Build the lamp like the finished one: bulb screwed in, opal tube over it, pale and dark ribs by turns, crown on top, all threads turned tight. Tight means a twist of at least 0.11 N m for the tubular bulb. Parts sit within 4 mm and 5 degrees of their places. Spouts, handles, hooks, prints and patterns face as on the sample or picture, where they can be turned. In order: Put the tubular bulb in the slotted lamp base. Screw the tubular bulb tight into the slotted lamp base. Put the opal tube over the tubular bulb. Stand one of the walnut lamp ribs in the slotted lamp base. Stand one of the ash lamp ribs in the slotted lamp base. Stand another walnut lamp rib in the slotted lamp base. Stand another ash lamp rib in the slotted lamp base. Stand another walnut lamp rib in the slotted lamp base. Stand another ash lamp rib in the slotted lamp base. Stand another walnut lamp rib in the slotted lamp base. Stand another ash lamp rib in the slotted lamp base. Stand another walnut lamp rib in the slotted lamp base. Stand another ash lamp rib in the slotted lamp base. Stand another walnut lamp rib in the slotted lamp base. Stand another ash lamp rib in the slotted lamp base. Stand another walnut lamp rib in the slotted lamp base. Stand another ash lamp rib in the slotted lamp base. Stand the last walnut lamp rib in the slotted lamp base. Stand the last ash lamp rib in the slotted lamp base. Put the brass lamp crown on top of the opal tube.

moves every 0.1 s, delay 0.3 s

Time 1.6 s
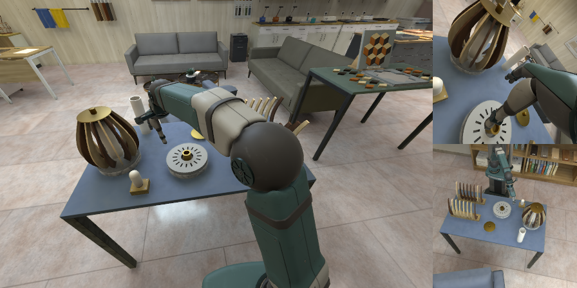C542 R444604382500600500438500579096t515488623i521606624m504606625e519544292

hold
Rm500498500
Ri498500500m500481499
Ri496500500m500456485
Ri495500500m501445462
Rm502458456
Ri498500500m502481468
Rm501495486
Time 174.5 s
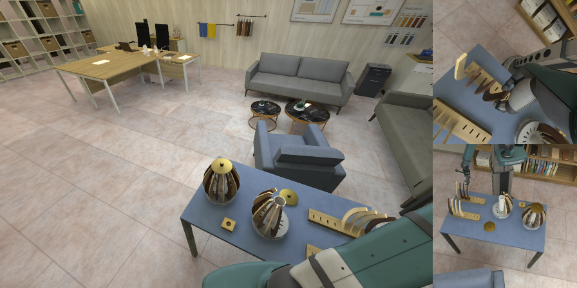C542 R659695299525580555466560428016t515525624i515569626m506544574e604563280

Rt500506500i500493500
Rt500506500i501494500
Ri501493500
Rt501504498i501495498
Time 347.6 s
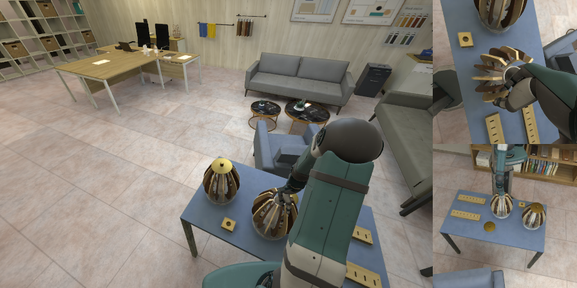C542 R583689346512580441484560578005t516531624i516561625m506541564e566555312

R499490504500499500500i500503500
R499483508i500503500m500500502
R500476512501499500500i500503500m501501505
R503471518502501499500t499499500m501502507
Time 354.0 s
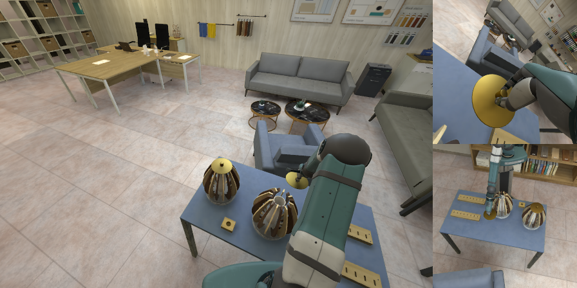C542 R616692394500600501551499586006t515532624i515563625m507544563e579573323

R454466456499496501500
R456477458499496501500
R461490464499496501500
R468503470499496501500
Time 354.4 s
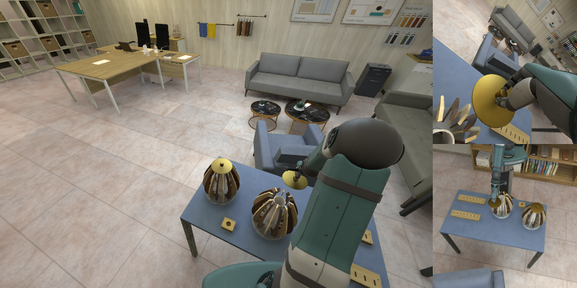C542 R600672378501600500546499589006t515532624i515563625m507545563e567551306

R475513477499497500500
R481519483500497500500
R487518489
R493513495
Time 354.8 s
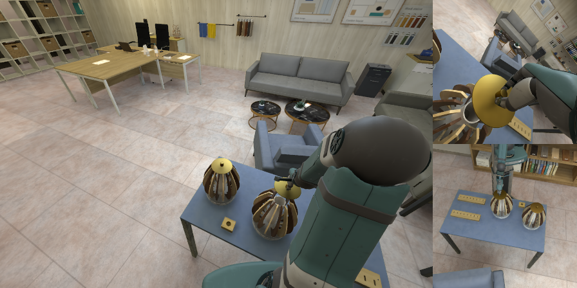C542 R586669364500600500541500591006t515532624i515563625m507545563e558542293

R497507498499500501500
hold
hold
hold
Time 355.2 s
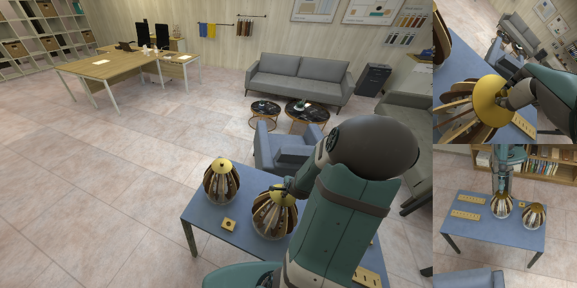C542 R581676359500600500540500592006t515532624i515563625m507545563e558544296

R500500500
R500502500
R500504500
R499504500
R499504499
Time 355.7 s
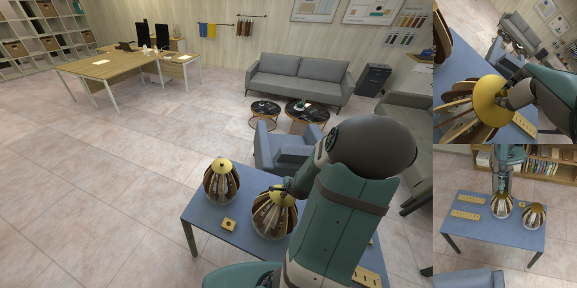C542 R581676359500600500540500592006t515532624i515563625m507545563e558544297

R500504499
R500503500
R500503500
R500503500
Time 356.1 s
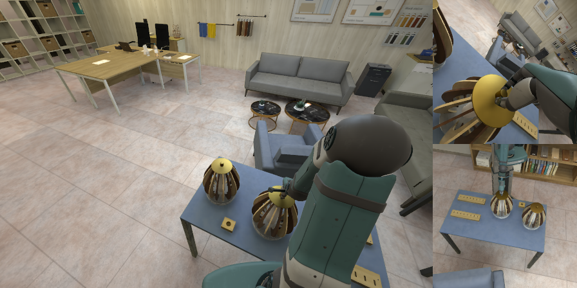C542 R581678359500600500540501592006t515532624i515563625m507545563e559545298

R500503500
R500503500
R500503500
R500503500
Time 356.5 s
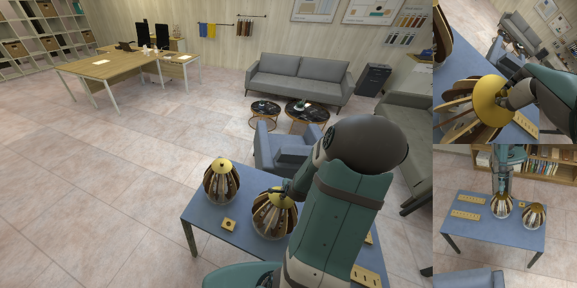C542 R581680359500600500540500592006t515532624i515563625m507545563e559546300

R500503500
R500502500
R500501500
hold
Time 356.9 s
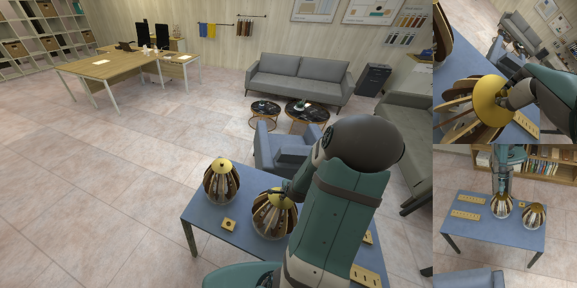C542 R581681359500600500540500592006t515532624i515563625m507545563e560547301

hold
R500501499t501508498i501492498
Rt500501500i500499500
Rt500498500i500502500
R500501500t500496500i500504500
Rt500488500i500510500m500500502
Rt500476500i500524500m500499506
Rt500477500i500522500
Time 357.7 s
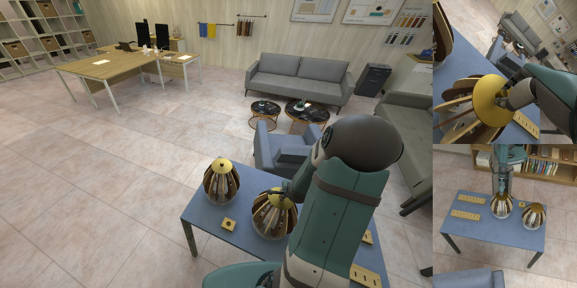C542 R581682359500600500540500592009t515531625i515564625m507545563e560547302

Rm500500506
Rm500500506
Ri500501500
Rm500500503
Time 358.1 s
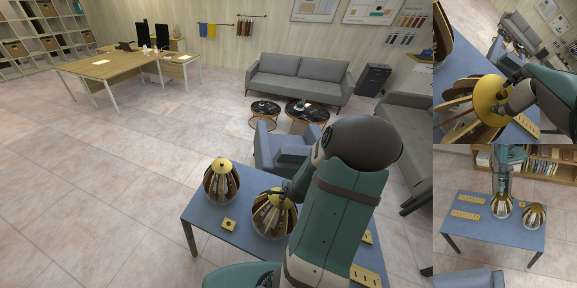C542 R581682359500600500540500592038t515511625i515585626m507544567e560547302

hold
hold
R500499500
R500497500m500500501
R500493500
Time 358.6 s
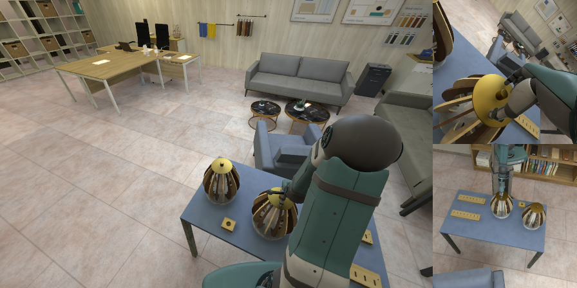C542 R581682359500600500540500592048t515504624i515590625m507544574e560547302

R500485500
R500476500
R503470498
R507468497500502500500
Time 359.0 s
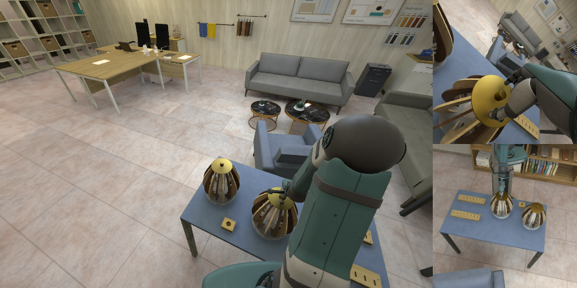C542 R581680359500600500540500592048t515504624i515590625m507544574e560546301

R514469495500504500500
R522472492500506500500
R529473489500508500500
R535472486500510500500
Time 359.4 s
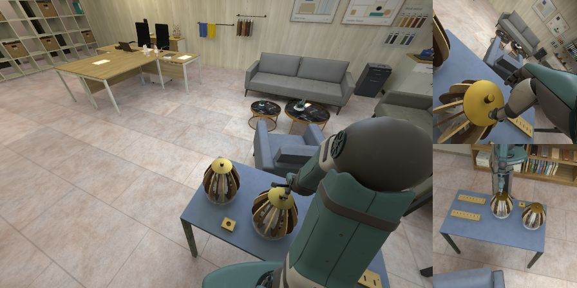C542 R583668359500600500541500591048t515504624i515590625m507544574e556541290

R536473486500510500500
R532478487500509500500
R525484490500506500500
R517489494500504499500
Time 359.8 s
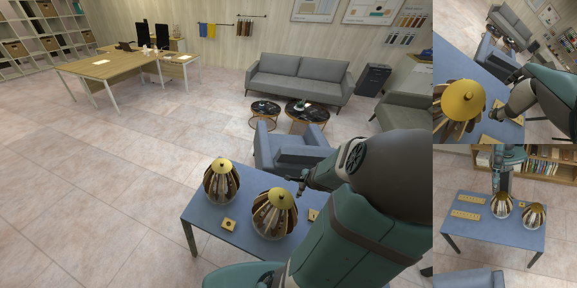C542 R595656354500600500552500585048t515504624i515590625m507544574e553537279

R510494496
hold
hold
hold
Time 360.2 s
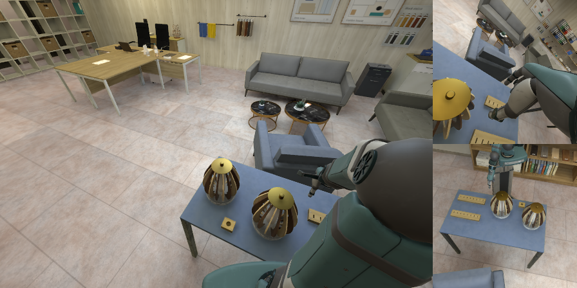C542 R603650351500600500559500581048t515504624i515590625m507544574e552536274

hold
hold
hold
hold
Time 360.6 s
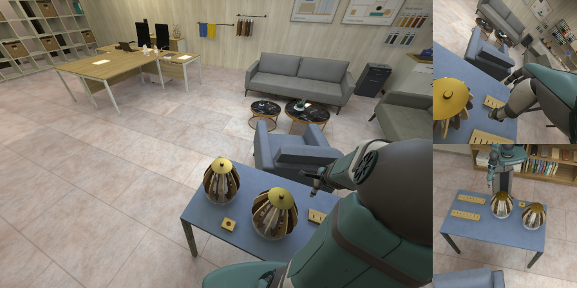C542 R604649350500600500559500581048t515504624i515590625m507544574e552536273

hold
hold
hold
hold
